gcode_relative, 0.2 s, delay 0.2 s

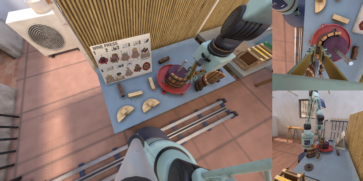R 488 227 928, 0 0 -100, 38 92 0, 12. Base. Head 45 66. Camera 23 252 1443, 29 29 -91, 70 -71 0

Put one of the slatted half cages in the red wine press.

G91 G1 X1.0 Y1.3 Z-2.6 A0.1 B0.1 C0.0 S0.3
